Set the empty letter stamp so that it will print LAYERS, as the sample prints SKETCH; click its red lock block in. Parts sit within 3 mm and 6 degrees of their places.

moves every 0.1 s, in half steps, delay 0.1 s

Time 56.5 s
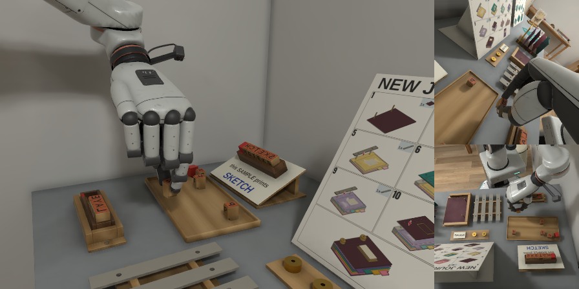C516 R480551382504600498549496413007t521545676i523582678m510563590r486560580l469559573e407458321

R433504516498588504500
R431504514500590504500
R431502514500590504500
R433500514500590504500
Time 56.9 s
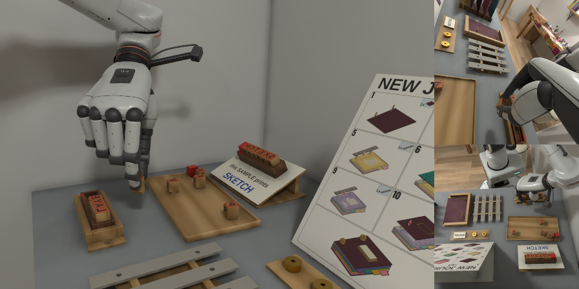C516 R466552385501600497486497401007t521545676i523582678m510564590r485560580l469559573e413464333

R433502512500590504500
R434500510502584504500
R438500509502580504500
R452500507502564504500
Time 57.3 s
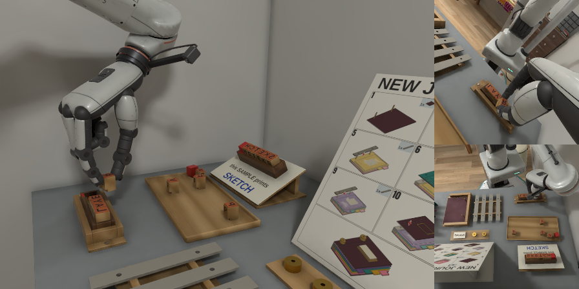C516 R453552388499600497434497425007t521545676i523582678m510564590r485560580l469559573e417466334

R466502504502544504500
R480510501502526504500
R492518498502510502500
R498520498
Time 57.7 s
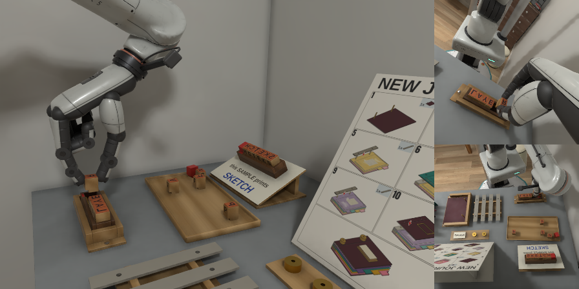C516 R445554390497600498412496453007t521545676i523582678m510564590r485560580l469559573e416464330

R498514498
hold
R500500496
hold
